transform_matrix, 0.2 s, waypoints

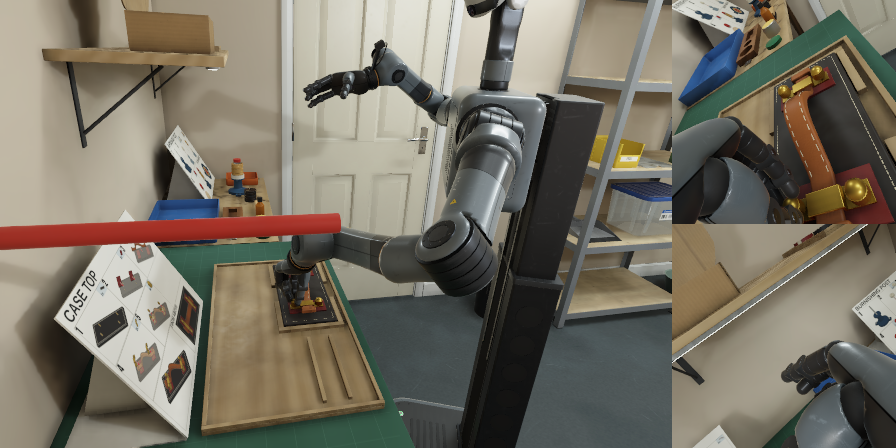R 460 -118 1330, 35 85 -40, 91 -40 -5, 96, tips 17 -13 122, 29 106 123, 6 107 125, -18 107 121. L 454 185 875, -1 1 -100, -67 74 1, 7, tips 17 -35 124, 25 -58 125, 6 -59 125, -13 -40 66. Base. Camera 218 1036 1440, 15 -91 -38, -98 -19 5
right matrix: 0.203 0.913 0.353 0.460 0.346 -0.404 0.847 -0.118 0.916 -0.050 -0.398 1.330; gripper: 0.096; thumb: 0.017 -0.013 0.122; index: 0.029 0.106 0.123; middle: 0.006 0.107 0.125; ring: -0.018 0.107 0.121
left matrix: -0.741 -0.671 -0.005 0.454 -0.671 0.741 0.009 0.185 -0.002 0.010 -1.000 0.875; gripper: 0.007; thumb: 0.017 -0.035 0.124; index: 0.025 -0.058 0.125; middle: 0.006 -0.059 0.125; ring: -0.013 -0.040 0.066
base: 0.000 0.000 0.000

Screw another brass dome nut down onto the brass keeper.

right matrix: 0.204 0.914 0.352 0.461 0.346 -0.404 0.847 -0.118 0.916 -0.051 -0.398 1.330
left matrix: -0.923 -0.385 -0.008 0.455 -0.385 0.923 0.016 0.188 0.001 0.018 -1.000 0.872; gripper: 0.000; thumb: 0.019 -0.052 0.119; index: 0.024 -0.052 0.122; middle: 0.006 -0.052 0.122; ring: -0.013 -0.040 0.063
